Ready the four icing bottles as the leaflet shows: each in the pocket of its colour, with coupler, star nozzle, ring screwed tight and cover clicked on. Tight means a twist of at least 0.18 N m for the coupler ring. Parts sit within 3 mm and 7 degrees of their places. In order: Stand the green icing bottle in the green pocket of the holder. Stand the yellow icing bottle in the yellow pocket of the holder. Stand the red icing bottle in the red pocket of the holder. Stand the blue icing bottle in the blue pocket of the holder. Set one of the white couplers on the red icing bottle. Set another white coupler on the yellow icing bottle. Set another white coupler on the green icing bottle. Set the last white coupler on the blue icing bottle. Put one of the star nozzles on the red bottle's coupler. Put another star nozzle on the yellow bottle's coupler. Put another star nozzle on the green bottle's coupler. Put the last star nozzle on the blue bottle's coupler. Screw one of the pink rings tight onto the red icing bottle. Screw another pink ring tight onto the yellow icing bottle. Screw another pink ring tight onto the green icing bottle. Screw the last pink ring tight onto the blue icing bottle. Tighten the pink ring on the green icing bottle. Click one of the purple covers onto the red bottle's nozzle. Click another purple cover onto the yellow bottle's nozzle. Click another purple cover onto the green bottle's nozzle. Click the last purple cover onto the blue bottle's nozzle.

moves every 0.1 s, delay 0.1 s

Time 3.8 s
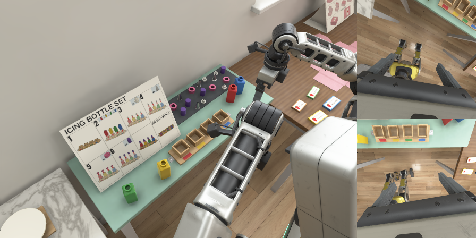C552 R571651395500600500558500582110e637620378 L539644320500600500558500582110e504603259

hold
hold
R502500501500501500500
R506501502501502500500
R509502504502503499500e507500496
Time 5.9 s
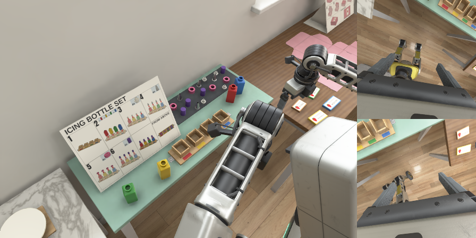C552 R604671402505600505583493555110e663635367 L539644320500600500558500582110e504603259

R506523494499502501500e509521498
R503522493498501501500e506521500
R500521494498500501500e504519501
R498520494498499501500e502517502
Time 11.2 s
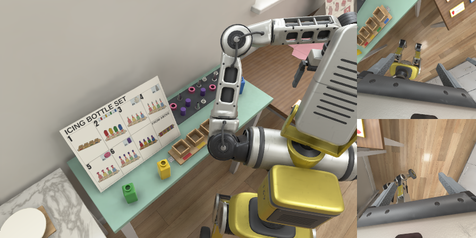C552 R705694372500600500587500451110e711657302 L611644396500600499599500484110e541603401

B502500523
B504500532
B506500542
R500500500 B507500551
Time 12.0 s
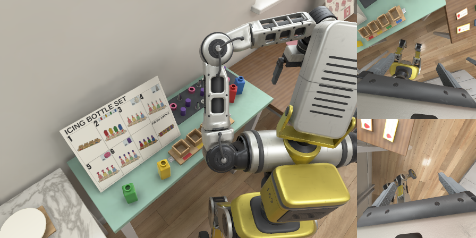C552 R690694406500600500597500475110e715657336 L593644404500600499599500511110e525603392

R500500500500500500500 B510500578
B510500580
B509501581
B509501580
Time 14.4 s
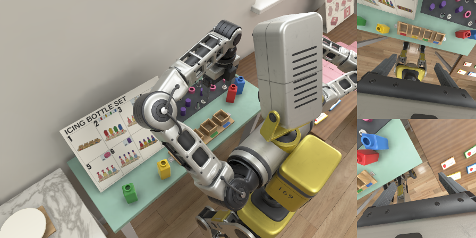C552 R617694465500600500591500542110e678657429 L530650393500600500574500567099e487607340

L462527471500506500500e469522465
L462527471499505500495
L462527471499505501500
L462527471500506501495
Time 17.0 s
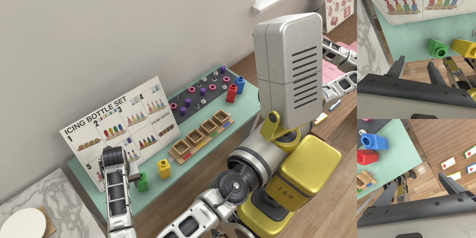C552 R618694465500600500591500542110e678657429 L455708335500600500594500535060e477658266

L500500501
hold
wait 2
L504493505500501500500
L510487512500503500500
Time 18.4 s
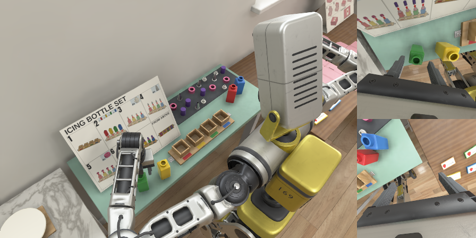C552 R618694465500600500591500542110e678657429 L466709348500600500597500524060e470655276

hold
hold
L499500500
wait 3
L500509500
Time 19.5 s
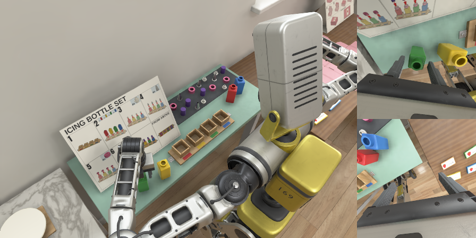C552 R617694465500600500591500542110e678657429 L465716348500600500597500524060e470656276

L500513500
L500507500
hold
hold
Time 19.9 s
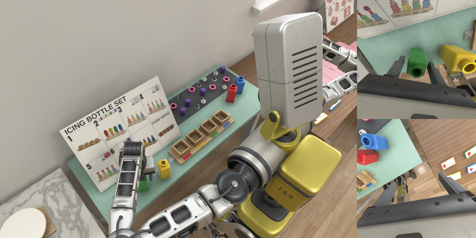C552 R617694465500600500591500542110e678657429 L465721348500600500597500524060e470657276

L500499500500501500460
L500499500500501500460
L500500500500500500460
L500500500500500500490
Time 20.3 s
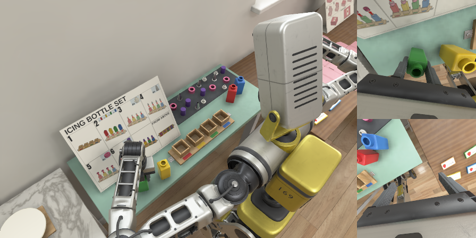C552 R618694465500600500591500542110e678657429 L465721348500600500597500524042e470657276

L500498500500500500490
L500490500500500500490
L500479500
L500466500
L500455501
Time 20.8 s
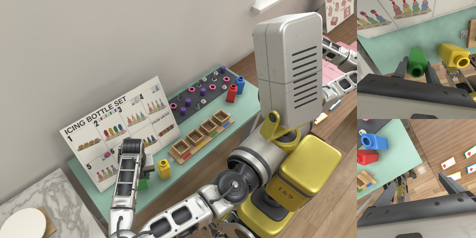C552 R617694465500600500591500542110e678657429 L465715348500600500597500523042e470656276

L503448503500498500500
L509449508500496500500e495484512
L519459518500495500500e491480522
L529471528500493500500e488479531
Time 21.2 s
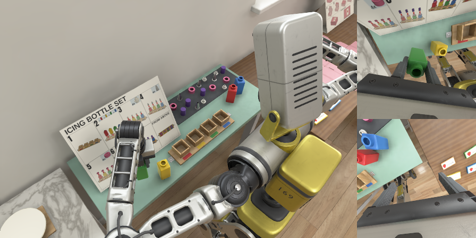C552 R617694465500600500591500542110e678657429 L468693350500600500596500527042e469652278

L536488534500492499500e488479538
L538501537500493499500
L539509538500493500500
L540511538500492500500
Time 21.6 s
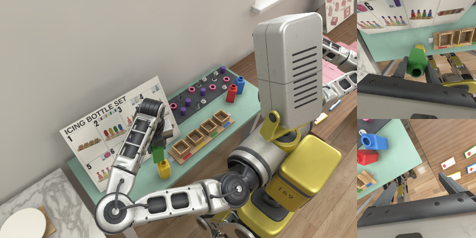C552 R617694465500600500591500542110e678657429 L483690365500600500593501538042e464643294

L540511538501492499500e498487553
L539511538501492499500e502488554
L539511538501492499500e506491556
L539512538501492499500e511494557
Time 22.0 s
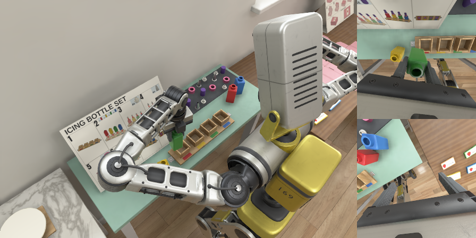C552 R617694465500600500591500542110e678657429 L500694382500600499587501549042e463637317

L539512539501492500500e515495556
L539511539501492500500e519498555
L539511538501493499500e523501552
L539511538501493499500e526502548
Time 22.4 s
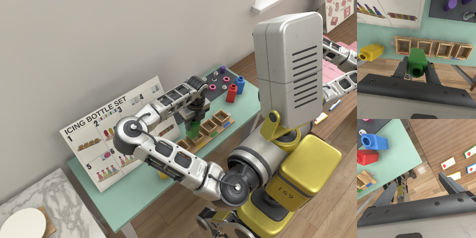C552 R617694465500600500591500542110e678657429 L517699398499600500581501559042e469635342

L538513537500492500500e529504546
L535513535500493500500e530505541
L527513528501496499500
L518512519
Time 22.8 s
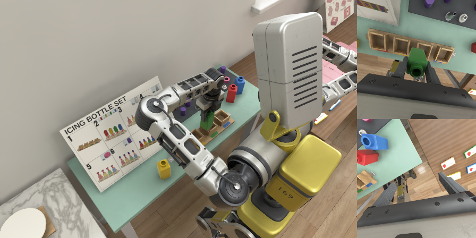C552 R618694465500600500591500542110e678657429 L532705413500600499575501566042e481636362

L509508510501499500500
hold
hold
hold
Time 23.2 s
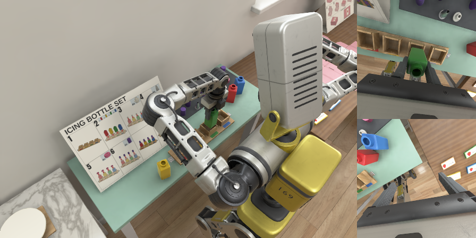C552 R618694465500600500591500542110e678657429 L536707417500600500574500567042e485638367

L499505500
L499512501
L499515501
L499516500
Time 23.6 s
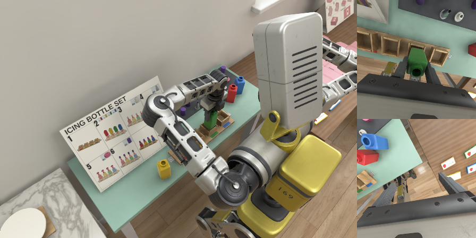C552 R617694465500600500591500542110e678657429 L536710417500600500574500568042e485640368

L500521500
L500526500
L500528499498501501500
L499527499
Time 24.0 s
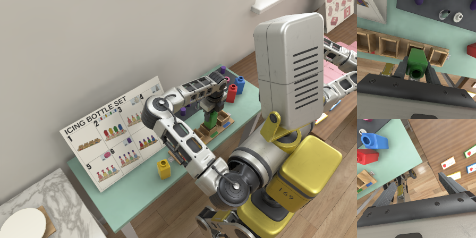C552 R618694465500600500591500542110e678657429 L536712417501600503574497568042e484641367

L499523498
L498521497497501502490
L498519497497501501490
L498519497496500501490
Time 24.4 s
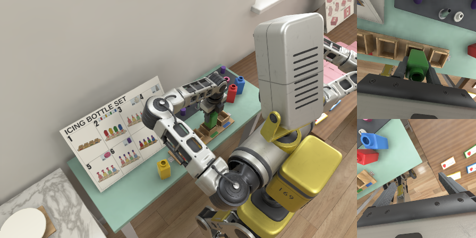C552 R618694465500600500591500542110e678657429 L536713418501600503574497567042e484642368

L498518497496500502490
hold
L498518497
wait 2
L498514497
L498511497
L496509496
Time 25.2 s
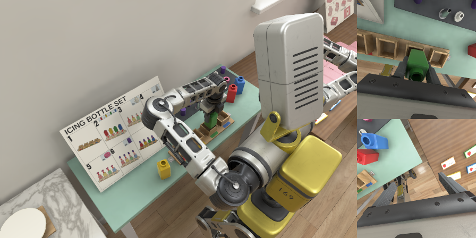C552 R618694465500600500591500542110e678657429 L536713418502600503574497567042e484643368

L493507495496500502500
L493507495
hold
hold
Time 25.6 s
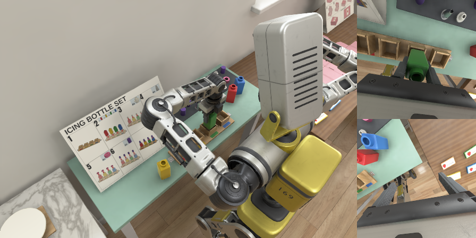C552 R618694465500600500591500542110e678657429 L534714417500600500574500567042e484643367

hold
L500505499501500502500
L500510499502500503500
L500511499502500502500e503501503
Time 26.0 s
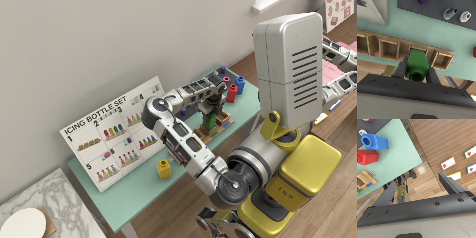C552 R617694465500600500591500542110e678657429 L534716417499600500574500567042e484643368

L499510500e502500502
L499508500
L499506500
L499504500
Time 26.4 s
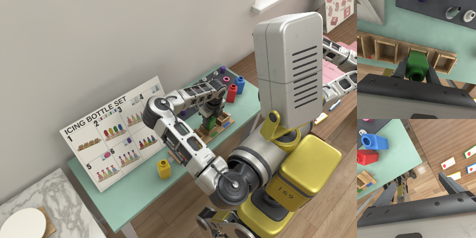C552 R618694465500600500591500542110e678657429 L534720417498600502574500567042e485644369

hold
hold
L499501499500500501515
hold
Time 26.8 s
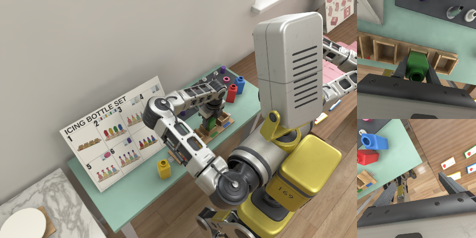C552 R618694465500600500591500542110e678657429 L534721417498600502574500567042e485644369

L500500500
hold
L501498500
L501490500
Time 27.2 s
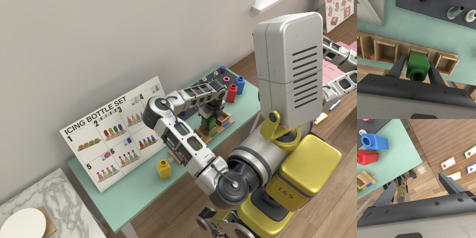C552 R618694465500600500591500542110e678657429 L534721417497600502574501567057e485644369

L500480500
L499467499
L497457497
L487459486500503500500
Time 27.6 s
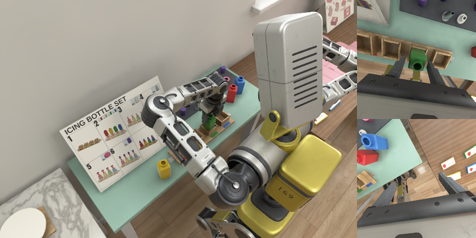C552 R617694465500600500591500542110e678657429 L534710416497600502574501567057e485640367

L476469473499506499500
L467484464499508499500e471491459
L464496460499509500500
L463502458499509500500
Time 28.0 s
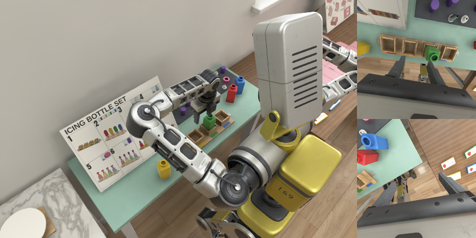C552 R617694465500600500591500542110e678657429 L523699404498600502580500560057e476634354

L462504458498509500503
L462506458498509500500
L463506458499509500500e483510443
L463505458499509500500e488511440
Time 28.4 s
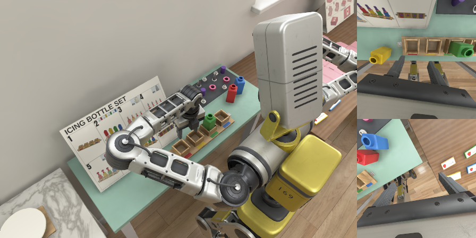C552 R617694465500600500591500542110e678657429 L507701386499600501587501549060e465637332

L463505459498509500500e492513439
L463507460498509500500e498516442
L465509462499509500500e503517445
L474511471
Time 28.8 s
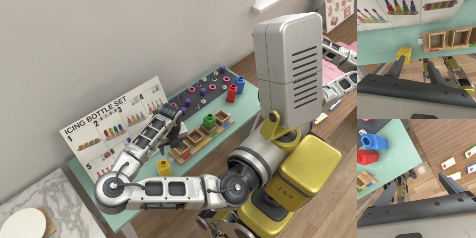C552 R617694465500600500591500542110e678657429 L492703368500600500593500536060e462643306

L483512481499502500500
L492509492
L497503498
L500500500
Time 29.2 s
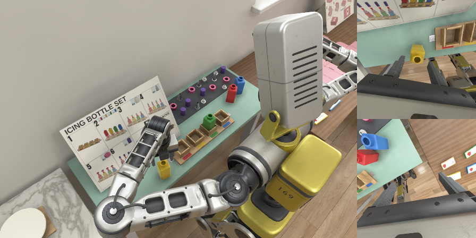C552 R617694465500600500591500542110e678657429 L485707361500600500594500533060e463648293

hold
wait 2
L501503500500494500500
L502508499500488500500
L502514499500491500500
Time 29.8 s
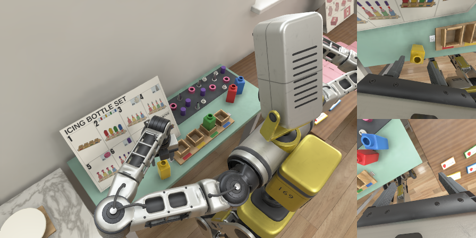C552 R618694465500600500591500542110e678657429 L486708361500600499593500536060e463648293

L501519499
L500520500
L500519500
L500515500
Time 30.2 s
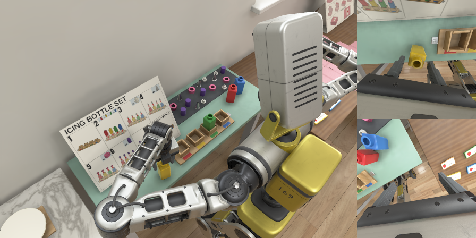C552 R617694465500600500591500542110e678657429 L486715361500600499590501543060e463651294

L500511500
hold
L500501500
hold
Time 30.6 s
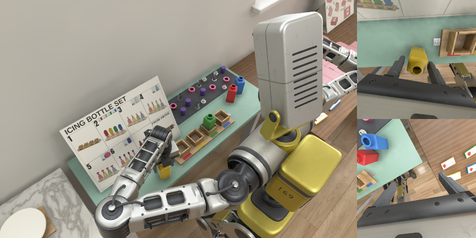C552 R617694465500600500591500542110e678657429 L486720361500600499590501543060e462653294

L500500500500500500460
L500500500500500500460
L500500500500500500460
L500500500500500500490
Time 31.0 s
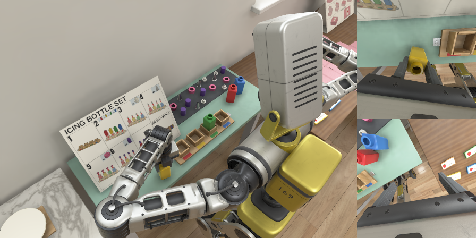C552 R618694465500600500591500542110e678657429 L486720361500600499590501543041e462653294

L500495500500500500490
L500487500500500500490
L503477504500499500500
L509469511500498500500e499482513
L517470522500496500500
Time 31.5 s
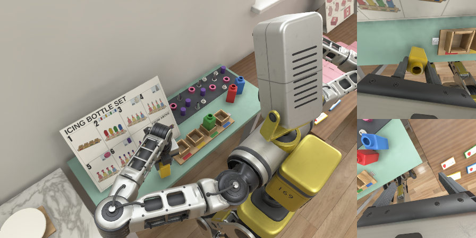C552 R617694465500600500591500542110e678657429 L487715361500600499590500544041e462651294

L526480532500493500500
L531490538500492500500
L533496540500492500500
L533497540501491500500e508488558
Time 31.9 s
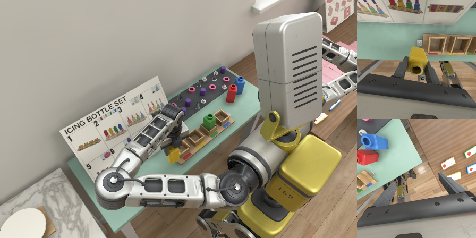C552 R617694465500600500591500542110e678657429 L496705374499600499586501552041e461643312

L533498540501491500500e512489555
L532498539501492499500e515491550
L531499538501492499500
L526502532501494500500
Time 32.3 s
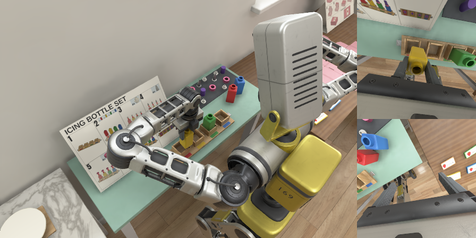C552 R617694465500600500591500542110e678657429 L510705391499600499578501562041e466638337

L519506523500497500500
L510505513
L504502505
hold
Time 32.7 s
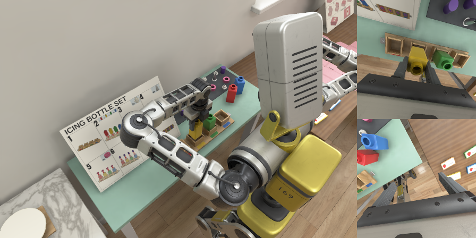C552 R618694465500600500591500542110e678657429 L519706402500600499574501567041e471639350

L500500500
hold
L499503500
L499508500500499500500
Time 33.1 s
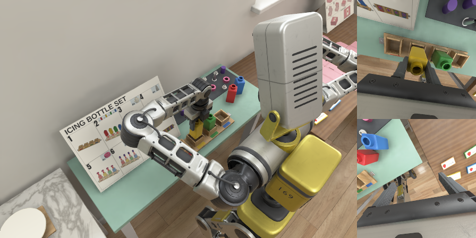C552 R617694465500600500591500542110e678657429 L519707402500600499574501567041e471639350

L500513500
L500515500
L500515500
L500514500
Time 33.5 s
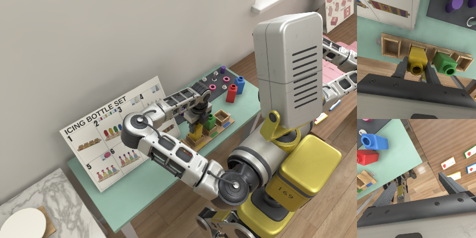C552 R618694465500600500591500542110e678657429 L519713402500600499574501567041e471642351

L500511500
L500508500
L500505500
hold
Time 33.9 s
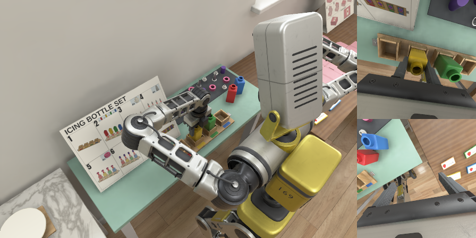C552 R618694465500600500591500542110e678657429 L519717402500600499574501567041e471645352

hold
L500500500
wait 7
R491496500500503500500 L500501500500500500516
R481494500500507500488 L500500500
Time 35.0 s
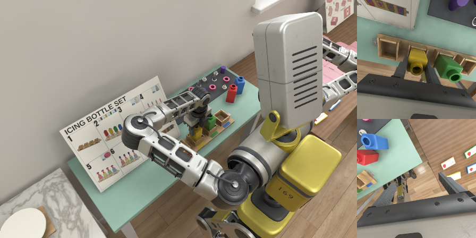C552 R617694465500600500591500542110e678657429 L519717402500600499574501567041e471645352

R471499501500512500500 L500492500
R464505501500516500478 L499481499
R461509501500518500500 L497468496
R461510501500518500490 L492460492
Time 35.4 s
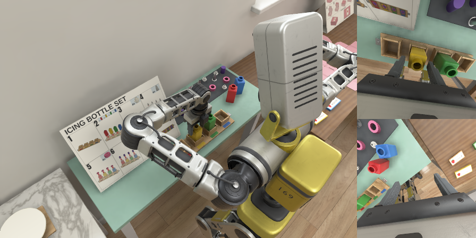C552 R604694465500600500597500524088e671657439 L519711402500600499574501567057e471643351

R461511501500518500500 L482464481
R461511501500518500491 L472473469
R460511500500518500500 L466483462e483495447
R460511501501519500491 L464491460e486500444
